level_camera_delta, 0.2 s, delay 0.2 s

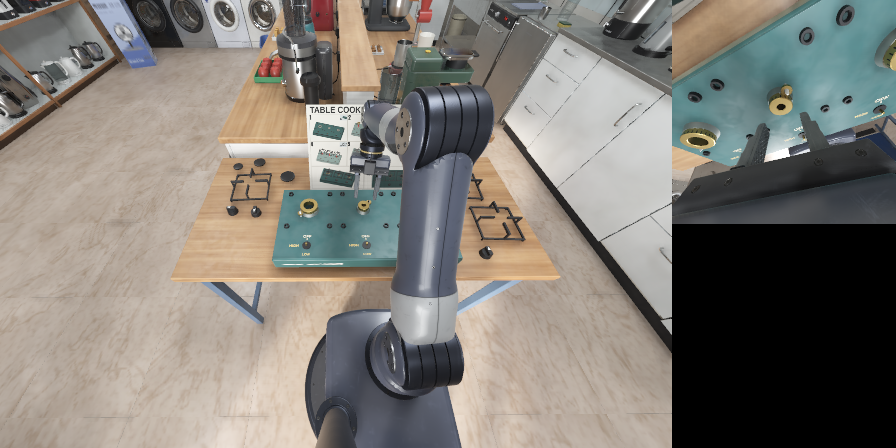R 92 520 477, -6 91 -41, 99 0 -15, 47. Base. Head 0 55. Camera 655, 0 82 57, 100 0 0

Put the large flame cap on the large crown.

R500478499500500500500 B500500500 E500500
